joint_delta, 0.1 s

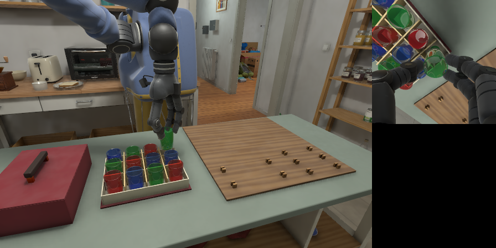R joints 122 39 -121 119 -70 17 40, 669 -206 128, 0 0 -100, -60 80 0, 34, tips 0 -28 177, 15 28 178, -15 27 178. Torso joints 601. Base. Camera 1199 -387 404, -82 39 -42, 42 91 1

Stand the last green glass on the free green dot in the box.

R479498490502515474503485t500510497i500493498m500493498 B500500500
